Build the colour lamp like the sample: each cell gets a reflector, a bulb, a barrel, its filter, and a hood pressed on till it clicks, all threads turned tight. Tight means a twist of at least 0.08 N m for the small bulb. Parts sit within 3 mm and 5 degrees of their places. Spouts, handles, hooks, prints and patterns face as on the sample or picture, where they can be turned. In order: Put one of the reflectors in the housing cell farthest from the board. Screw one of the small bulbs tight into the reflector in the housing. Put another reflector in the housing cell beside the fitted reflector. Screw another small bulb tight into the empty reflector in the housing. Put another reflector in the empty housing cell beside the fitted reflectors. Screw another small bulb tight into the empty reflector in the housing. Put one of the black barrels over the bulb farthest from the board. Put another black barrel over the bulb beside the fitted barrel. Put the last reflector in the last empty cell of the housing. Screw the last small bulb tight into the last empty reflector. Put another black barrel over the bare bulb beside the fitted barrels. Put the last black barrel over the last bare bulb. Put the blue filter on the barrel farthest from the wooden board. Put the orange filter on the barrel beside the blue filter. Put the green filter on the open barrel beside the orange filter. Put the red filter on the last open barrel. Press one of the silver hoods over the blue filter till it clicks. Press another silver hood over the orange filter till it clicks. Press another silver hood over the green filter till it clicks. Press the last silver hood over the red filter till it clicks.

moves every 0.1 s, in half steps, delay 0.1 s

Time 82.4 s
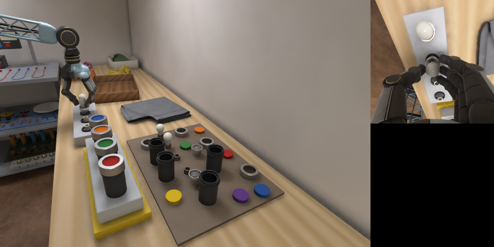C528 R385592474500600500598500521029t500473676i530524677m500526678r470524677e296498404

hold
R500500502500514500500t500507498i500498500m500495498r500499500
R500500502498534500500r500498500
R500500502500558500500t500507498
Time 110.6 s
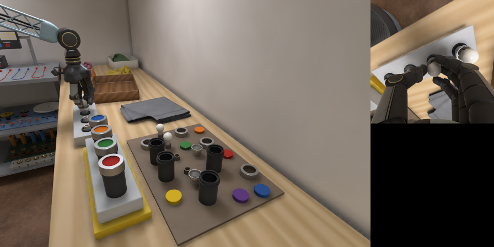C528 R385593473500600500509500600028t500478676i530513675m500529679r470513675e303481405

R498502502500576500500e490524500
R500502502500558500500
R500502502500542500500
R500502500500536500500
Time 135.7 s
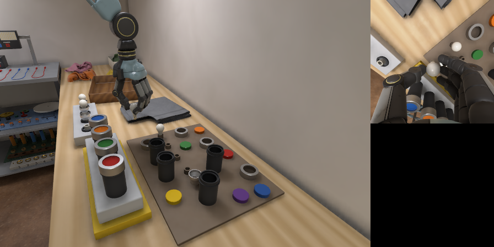C528 R453579431501600500597499477030t500474675i530522677m500528678r470523677e388424391

R397502540500462502500
R395502542500464500500
R395504542500464500500t500503499
R397504542500462502500
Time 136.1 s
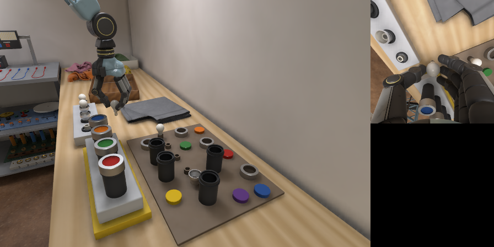C528 R431580440500600500600500503030t500474675i530522677m500528678r470523677e378421390

R397504540500462502500
R397504540500464500500
R397506540502464500500t500505499
R404508537502466502500m500493499
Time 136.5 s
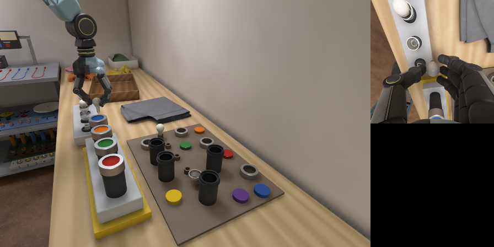C528 R410581448501600500595500530030t500474675i530522677m500528678r470523677e369421390

R419510532500470502500r500499500
R441510524500478500500
R463510514500486500500t500504499m500493498
R485508505t500502500m500494499r500501501
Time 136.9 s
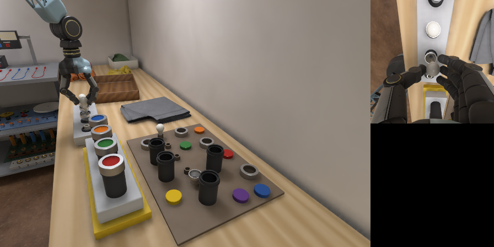C528 R395583454500600500588500548030t500474675i530522677m500528679r470522677e362422391

Rt500501500i500501501
Rt500501500m500495499r500502501
Rt500501500i500502501m500496499
hold
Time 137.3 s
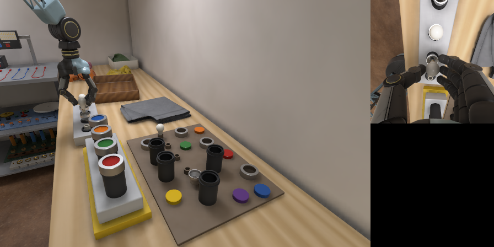C528 R394583455500600500587500549031t500473676i530523678m500527679r470524678e361423392

Rr500501500
Rt500501499m500497499
hold
Rr500501500
hold
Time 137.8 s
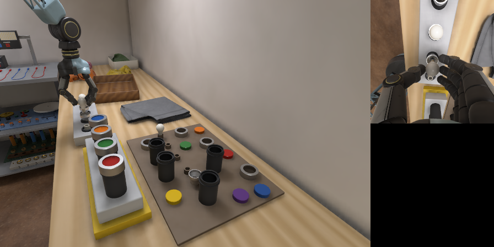C528 R394583455500600500587500549031t500472676i530523678m500527678r470525678e361423391

R500500500t500504499m500496499r500499500
R500508500t500505499i500499500
R500516498t500506499m500495499
R500522498t500505499
R500522498t500503500m500496499
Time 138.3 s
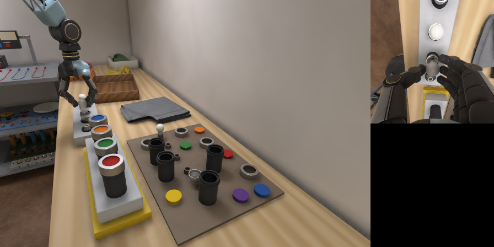C528 R394586455500600500587500549030t500473676i530523678m500527679r470524678e362424392

R500520498t500502500
R502518500t500501500i500501500r500501500
R502514500m500496499
R500512500
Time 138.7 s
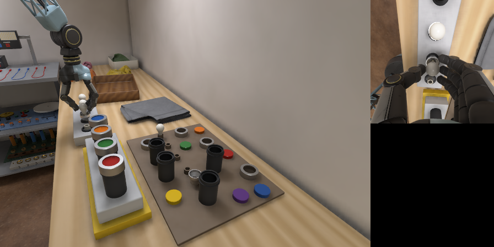C528 R394590455500600500587500549031t500473676i530523678m500527679r470524678e362426395

R500510500t500501499m500497499
R500508500
hold
Rt500501500
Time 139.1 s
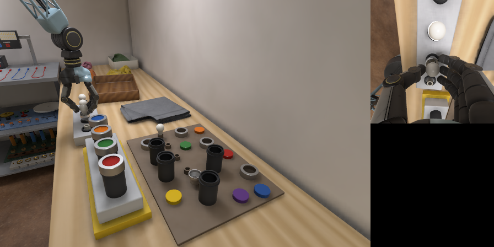C528 R394592455500600500587500549031t500472676i530524678m500527678r470525678e363427396

Rt500502500
R500502500t500503499m500496499
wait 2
R498500500500516500500i500499499r500499499
R498500500500536500500t500506499i500498499m500494499r500498499
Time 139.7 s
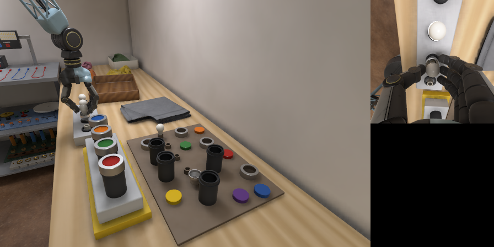C528 R394592455500600500588500548030t500473675i530523678m500527678r470525678e363428396

R498500500500566500500t500507498i500497499r500497499
R498500500500590500500m500493498
R500500500500604500500m500492498
R500500500500608500500
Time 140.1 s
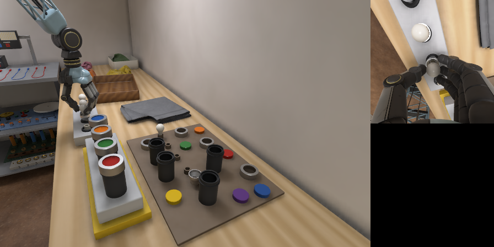C528 R394592455500600500600500499029t500475675i530521677m500527678r470522677e356429397

R500500500500606500500r500499500
R500500498500604500500
R500500498500602500500
R502500498500600500500
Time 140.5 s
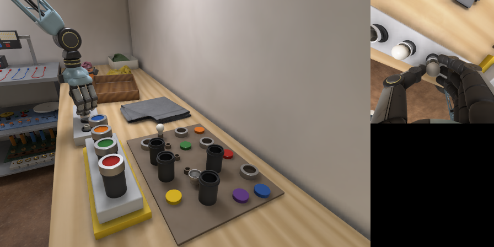C528 R394592455500600500572500430029t500474675i530521677m500527678r470522677e345434399

R502500498500600500500t500507498
R503500496500598500500
R503500496500598500500
R501500496500596500500
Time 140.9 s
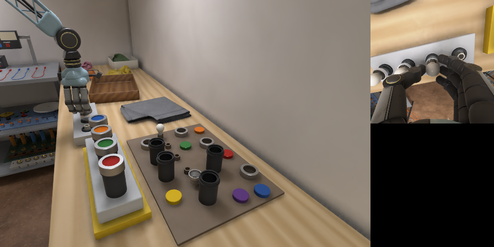C528 R394592455500600500509500400029t500474676i530521677m500526678r470521677e334440400

R501500496500596500500m500494498
R501500494498594500500
R501500494498594500500
R501500494500594500500
